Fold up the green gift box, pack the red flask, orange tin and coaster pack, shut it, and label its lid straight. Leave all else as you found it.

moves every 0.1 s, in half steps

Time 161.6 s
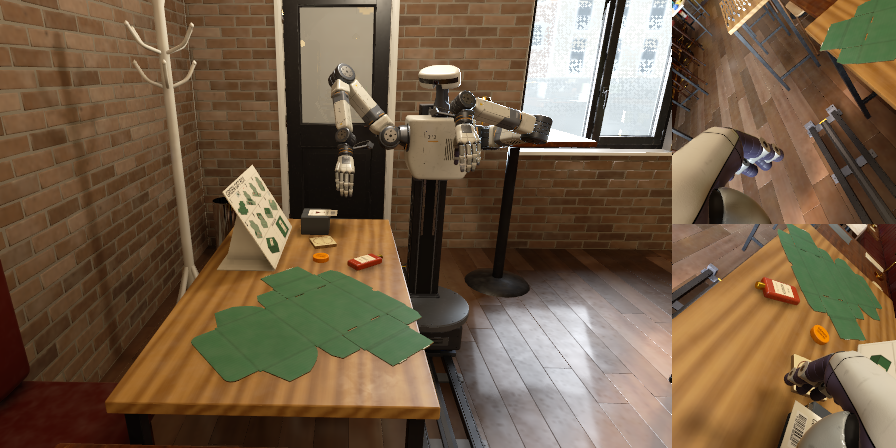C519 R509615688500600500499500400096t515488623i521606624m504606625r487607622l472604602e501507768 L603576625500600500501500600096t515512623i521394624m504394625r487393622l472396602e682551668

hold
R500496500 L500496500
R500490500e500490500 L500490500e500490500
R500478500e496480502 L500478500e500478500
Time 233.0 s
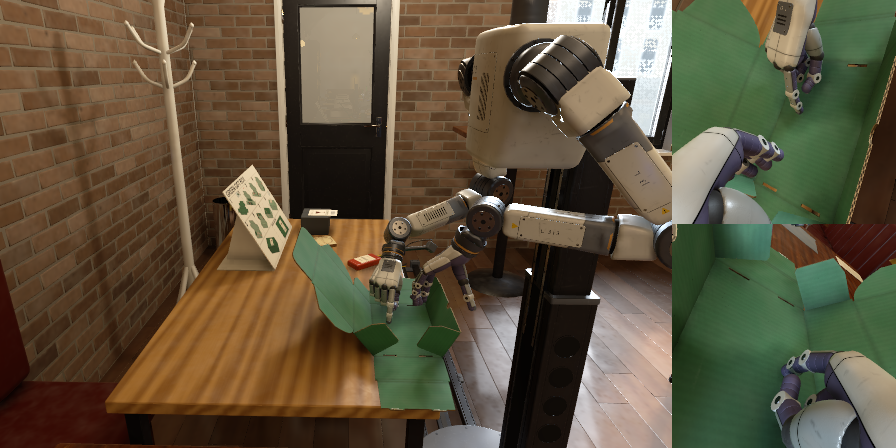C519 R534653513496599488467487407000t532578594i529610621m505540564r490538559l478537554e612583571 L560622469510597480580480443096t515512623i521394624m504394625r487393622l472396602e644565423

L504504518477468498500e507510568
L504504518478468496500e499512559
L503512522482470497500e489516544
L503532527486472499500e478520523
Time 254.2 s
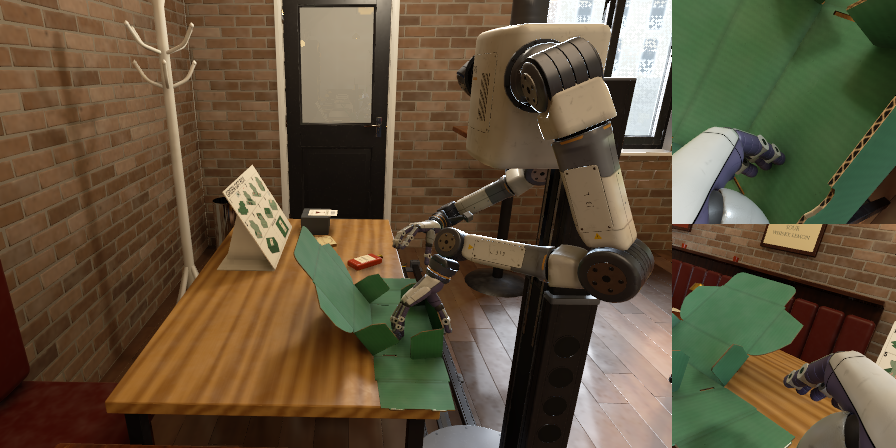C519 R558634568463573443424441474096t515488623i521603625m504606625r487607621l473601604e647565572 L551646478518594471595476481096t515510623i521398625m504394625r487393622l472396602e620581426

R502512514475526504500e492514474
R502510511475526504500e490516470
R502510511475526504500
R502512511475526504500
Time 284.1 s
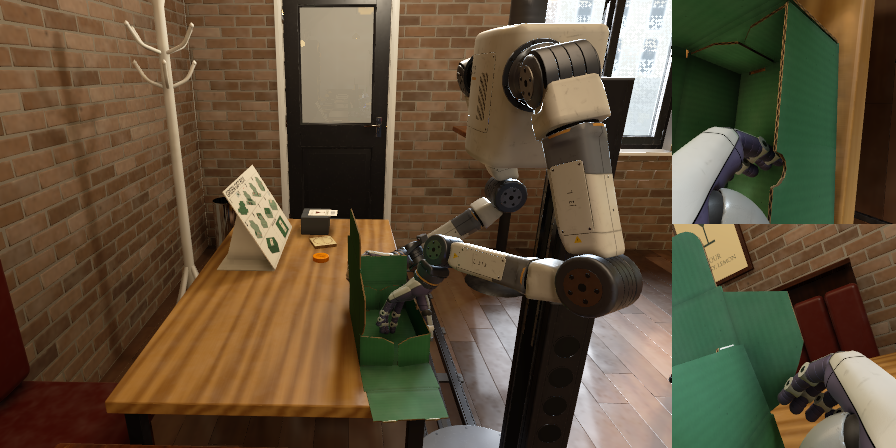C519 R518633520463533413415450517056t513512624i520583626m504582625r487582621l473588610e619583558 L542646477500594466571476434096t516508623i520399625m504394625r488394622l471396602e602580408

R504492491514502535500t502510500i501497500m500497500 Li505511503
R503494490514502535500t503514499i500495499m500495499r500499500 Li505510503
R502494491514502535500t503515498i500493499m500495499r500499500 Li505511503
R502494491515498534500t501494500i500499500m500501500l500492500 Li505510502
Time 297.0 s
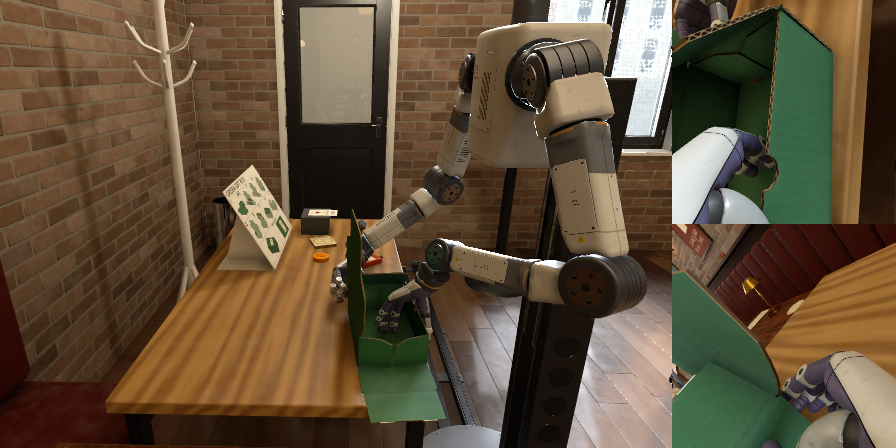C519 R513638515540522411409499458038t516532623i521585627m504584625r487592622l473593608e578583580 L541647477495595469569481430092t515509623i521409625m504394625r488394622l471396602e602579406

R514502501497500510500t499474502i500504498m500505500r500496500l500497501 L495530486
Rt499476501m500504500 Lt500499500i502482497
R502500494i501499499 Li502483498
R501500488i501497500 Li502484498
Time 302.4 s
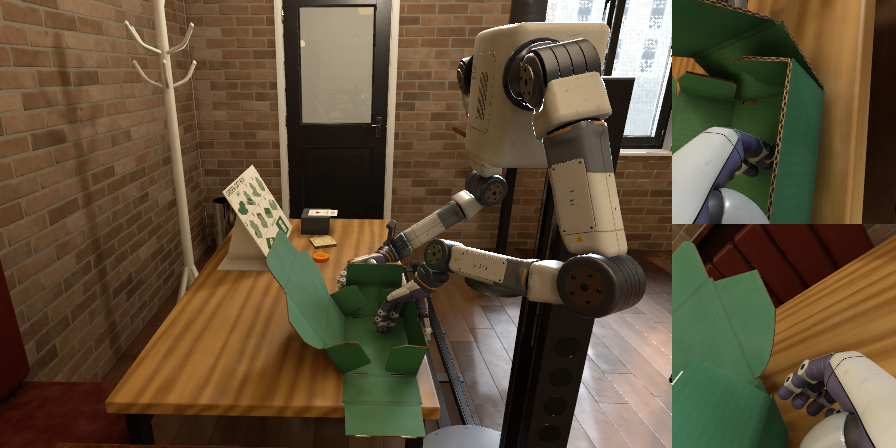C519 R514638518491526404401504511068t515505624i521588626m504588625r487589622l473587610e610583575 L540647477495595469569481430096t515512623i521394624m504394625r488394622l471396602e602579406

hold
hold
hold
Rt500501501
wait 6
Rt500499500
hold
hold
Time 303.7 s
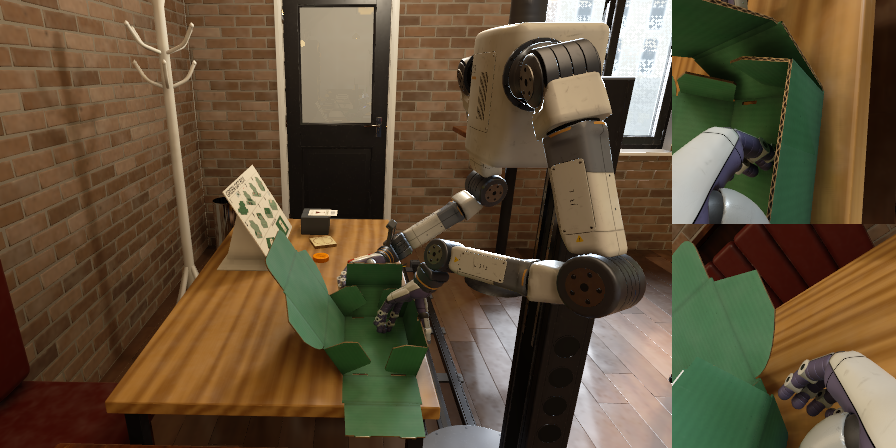C519 R514638518491526404401504511068t515505625i521588626m504588625r487589622l473587610e610583575 L540647477495595469569481430096t515512623i521394624m504394625r488394622l471396602e602579406

L500506500
L501514498
R504500505 L506516502i501500500
R512500511 L513516510
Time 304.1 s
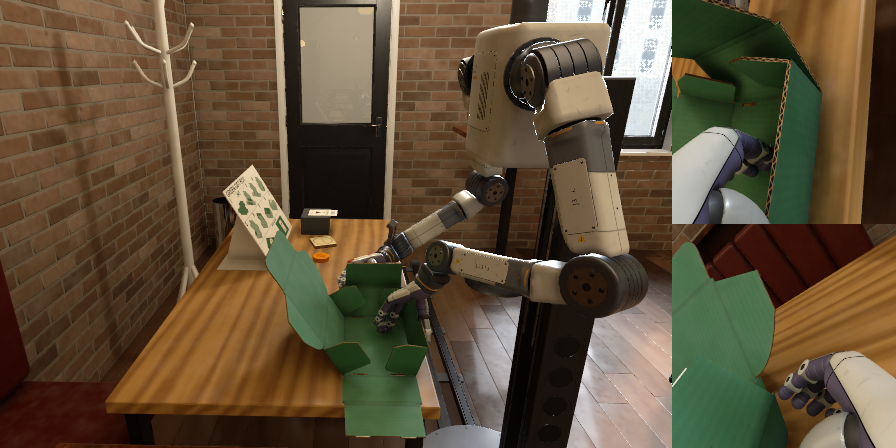C519 R515637519491526404401504511068t515505625i521588626m504588625r487589622l473587610e610583575 L540648477493595471570483430096t515512623i518395624m503394625r488394622l471396602e603578406

R519502519 L521514518i503499500
R522502524 L529514524i504499500
R522500524 L531512523i504500500m502499500
R522498521 L530512520i504501501
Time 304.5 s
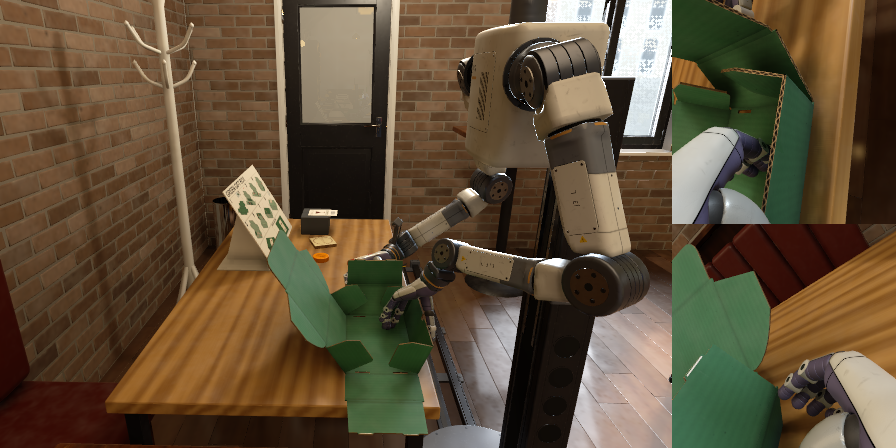C519 R519638524490526404401504511068t515505625i521588626m504588625r487589622l473587610e614581576 L544648482493595471570484431096t515512623i519394624m502394625r488394622l471396602e606579410

R513500512 L523512512i505501501m503499501
R505500506 Lm503500501
R499500502 Li506502501m503500501
Lm504501500
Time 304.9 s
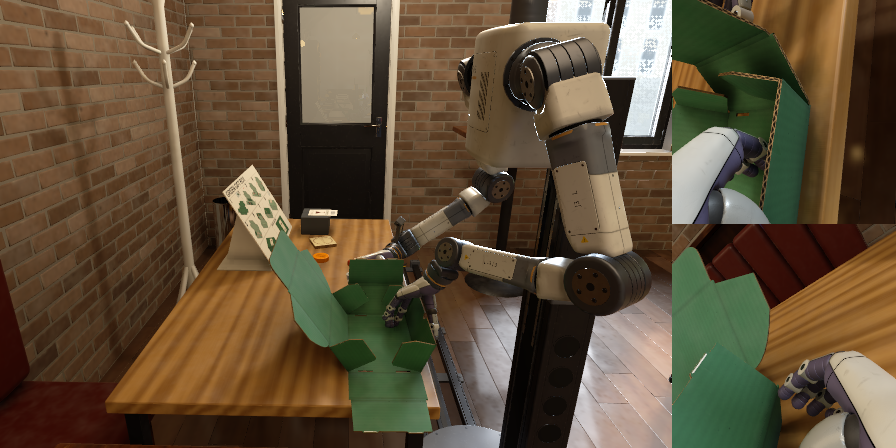C519 R521638525491526404401504511068t515505625i521588626m504588625r487589622l473587610e616580577 L546648483493595471570484431096t515512623i521393624m503393625r488394622l471396602e607580411

Li505503501
L508512499m503501500
Lm502501501
R502498501
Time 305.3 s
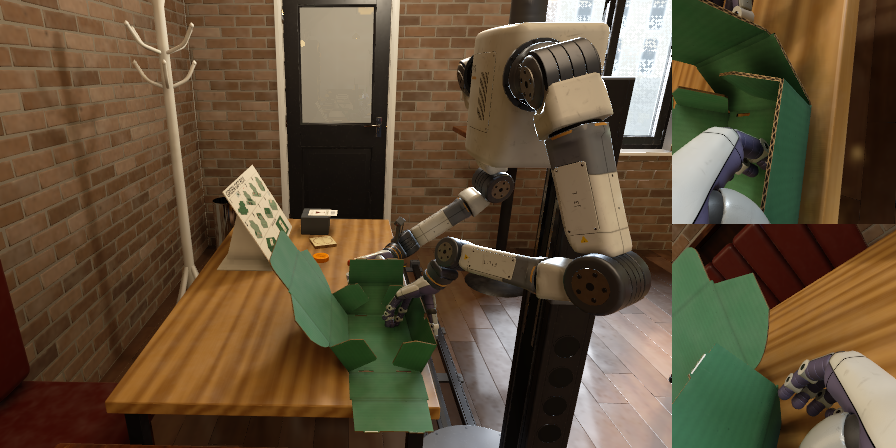C519 R520638525491526404401504511068t515505625i521588626m504588625r487589622l473587610e616580577 L546648484493595471570484431096t515512623i521395624m505394625r488394622l471396602e607580411

hold
Li503501501
hold
hold
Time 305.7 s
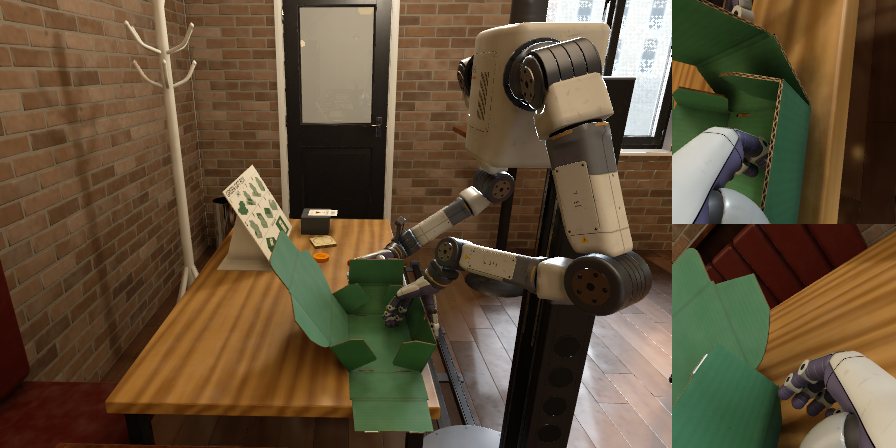C519 R521637525491526404401504511068t515505625i521588626m504588625r487589622l473587610e616580577 L546648484493596471570484430096t515512623i521393624m505393625r488394622l471396602e607580411

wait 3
Li503503501m501501500
hold
Lm500501500
R500500503 L506514499
R500500507 L505514504 B500503500
R500500513 L506514509i504504501 B500506500
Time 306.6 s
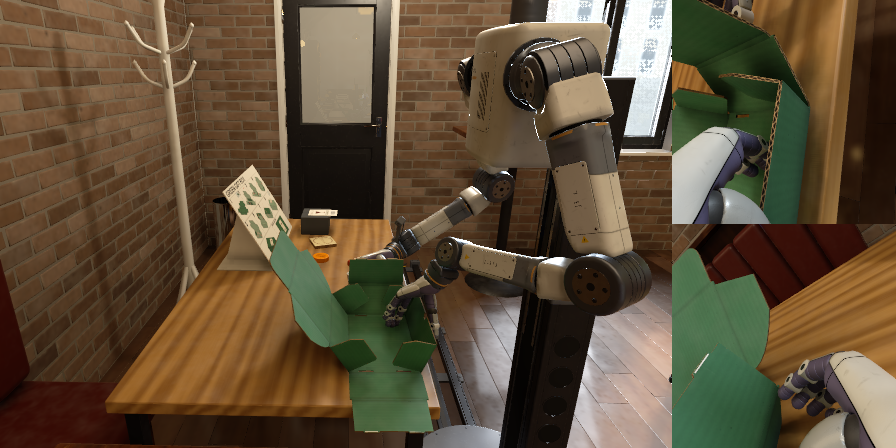C519 R521637525491526404401504511068t515505625i521588626m504588625r487589622l473587610e616580577 L546648484493596472570484430096t515512623i520394624m505394625r488394622l471396602e607580411

R500502517 L506514515 B500509500
R499502522 L506514519 B500511500
R498500526 L505514524i504505502 B500513500
R499500529 L505514526 B500514500
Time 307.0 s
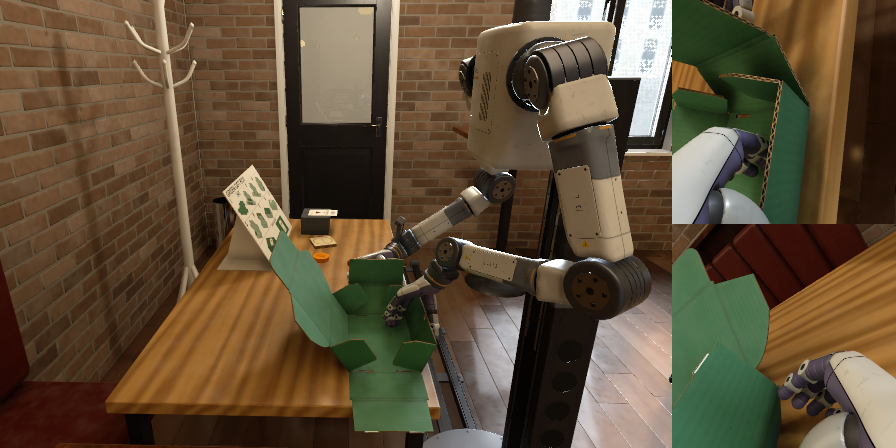C519 R521637525491526404401504511068t515505625i521588626m504588625r487589622l473587610e616580575 L546648484493596472570485430096t515512623i520394623m505394625r488394622l471396602e607581410

R500500530 L505514526m500499500 B500515500
R500500527 L507514525i505505501m499499500 B501514500
R501500526 L506514522 B501513500
R498502523 L504514518 B499511500
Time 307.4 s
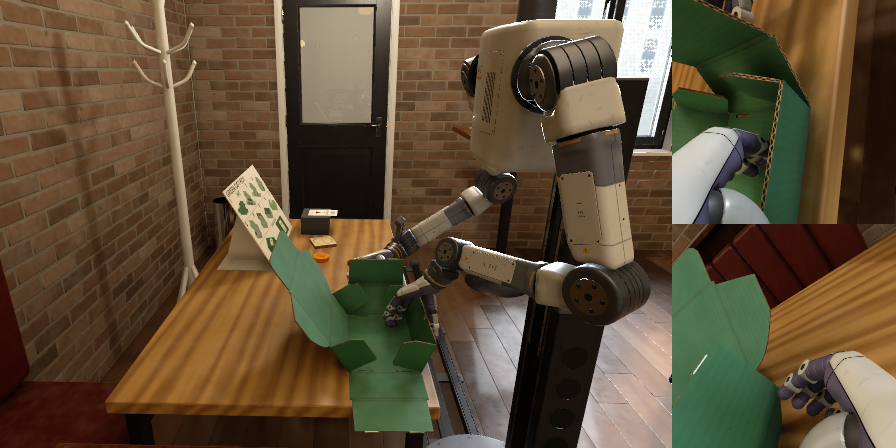C519 R521637525491526404401504511068t515505625i521588626m504588625r487589622l473587610e615579571 L546648484493596472570485430096t515512623i521394623m504393625r488394622l471396602e606583410

R499502519 L505514514i504509503 B499508500
R502500511 L508514509i503512504 B501505500
R500500507 Li503515505
Li503514504
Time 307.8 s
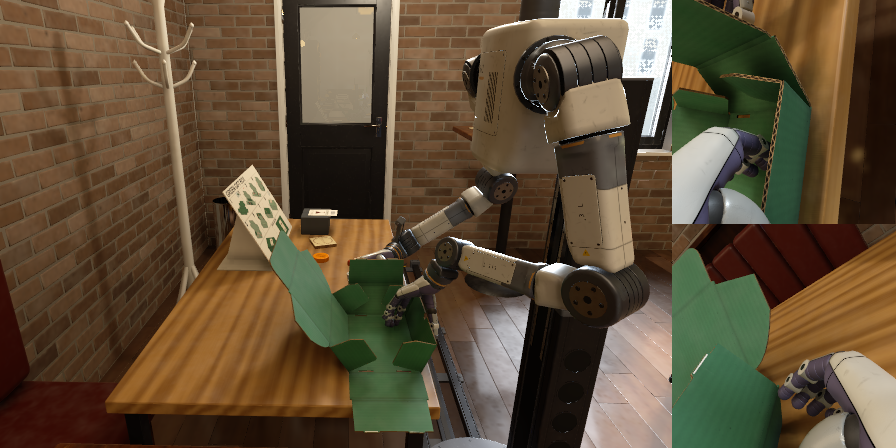C519 R521637525491526404401504511068t515505625i521588626m504588625r487589622l473587610e615579569 L546648484493596472570485430096t515512623i521395624m504393625r488394622l471396602e606584410

hold
Li503512503
R501500498
hold
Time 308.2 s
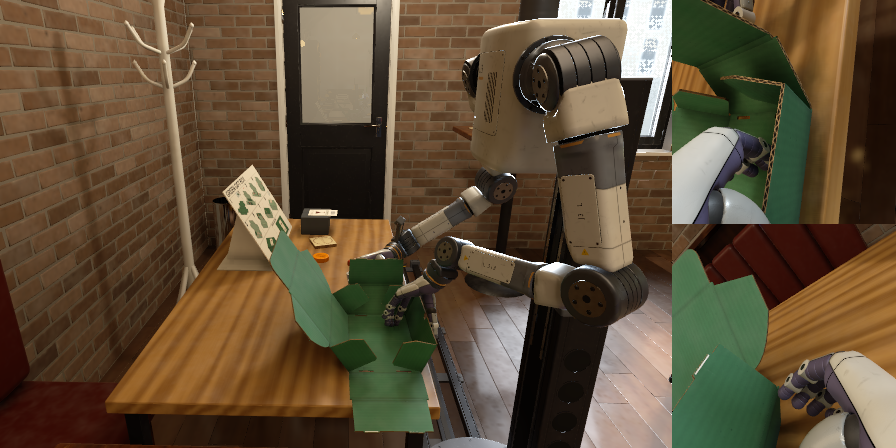C519 R521637525491526404401504511068t515505625i521588626m504588625r487589622l473587610e615579569 L546648484493596472570485430096t515512623i521397625m504393625r488394622l471396602e606584410

Li504512503
hold
hold
L500500500500500500500
hold
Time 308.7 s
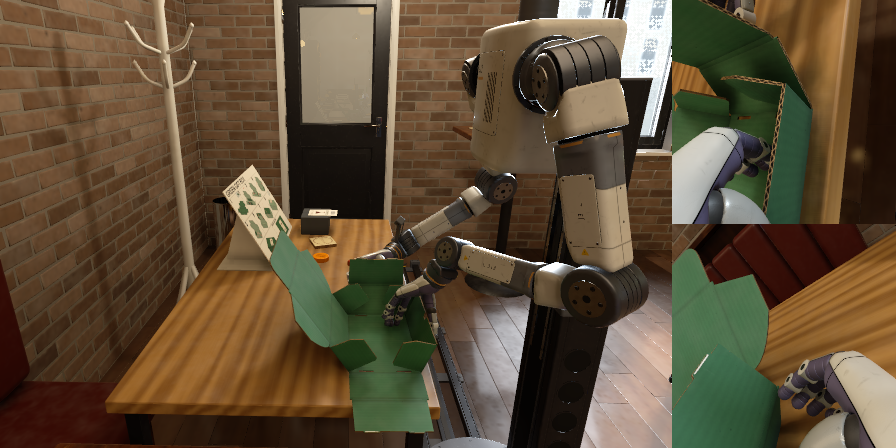C519 R521637525491526404401504511068t515505625i521588626m504588625r487589622l473587610e615579569 L546648485492596473570486430096t515512623i523401626m504393625r488394622l471396602e606583409

R497500500500500503500t500498500i500503500m500502500r500502500l499506498
R494504501502502507500 Li501502500
R488510499504502511500t500496500i500504500m500504500r500504500l499507498 Li501500500
R486512499505502514500 Li501498499
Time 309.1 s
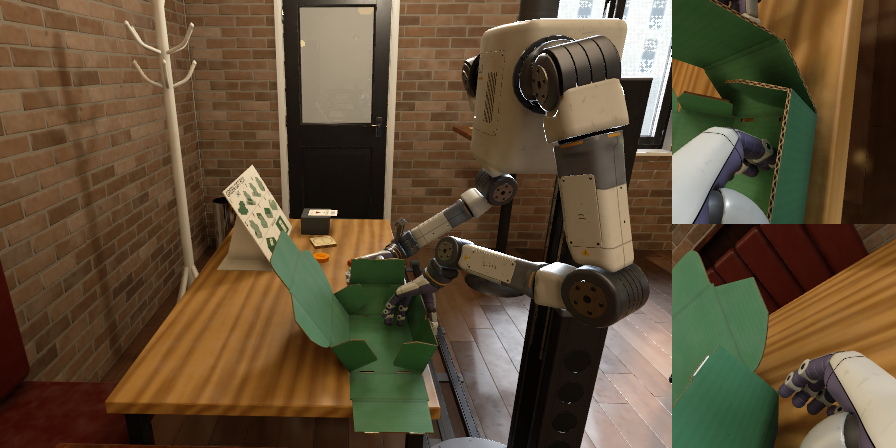C519 R520638525489527404401500512073t514503625i521591626m504591625r487591622l472591609e614580567 L545647485492596473570486430096t515512623i524407627m504393625r488394622l471396602e606583410

R484510501504502515500t501495500i500504500m500505500r500505500l500505498 L500498500495496496500i500498499
R487510500504502515500 L498482509490486490500i500497499
R484510501505502514500t500495500i500505500m500505500r500505500l500504498 L498466516486476485500i498496499
R484506501502500507500t500497500 L499468512488470486500i497493499
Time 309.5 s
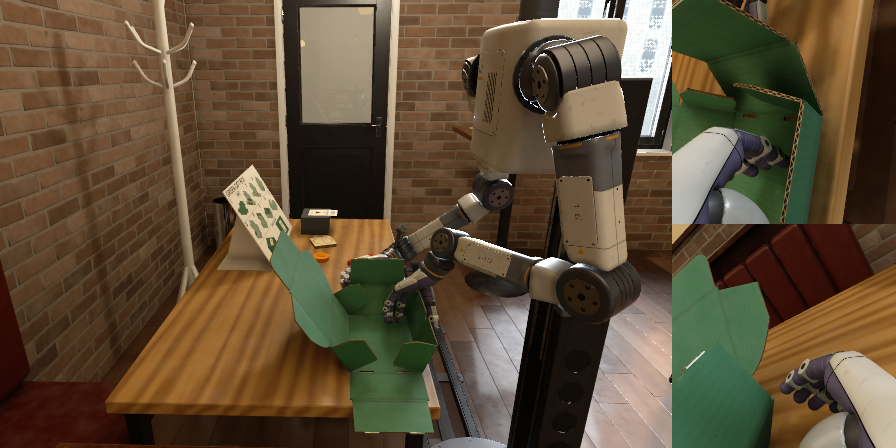C519 R516640525484529406401488513083t515497625i521596626m504596626r487596622l472596606e611582562 L546644486501595467575478438096t515512623i524403626m504393625r488394622l471396602e607585416

R484502501t500495500i500505500m500505500r500505500l500504498 L502480501493466490500i497492498
R483498500500498500500 L503492492498462496500i499494498
R484498498t500495499i500504499m500505500r500505500l499506497 L500496483501464498500
R484500498500498500500 L493502462500472500500i500496499
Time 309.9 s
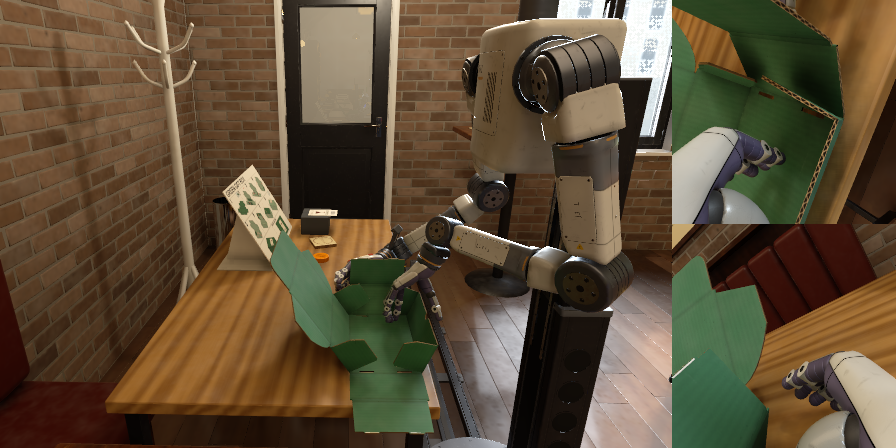C519 R513640525485529405401488512094t515492624i521601626m504601626r487602622l472599605e607583563 L546641485514593467587473460096t515512623i521399626m504393625r488394622l471396602e611585424

R483500500500496500500t500496499i500505499m500505500r500505500l500505497 L483504445500480500500e493500465
R483500500l500504498 L479504437500486500500e476500442
R486500499 L478504442500490500500e468498439
R491500498 L488502466e479498462
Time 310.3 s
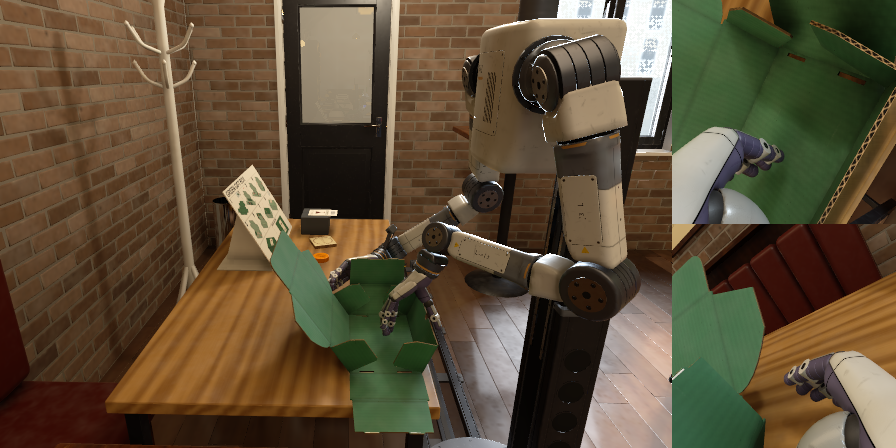C519 R509640525487529405401488510096t515488623i521606624m504606626r487607622l472603603e604583563 L543642473518593469592473470096t515512623i521395625m504393625r488394622l471396602e608584415

R497500500
L502500501
hold
hold
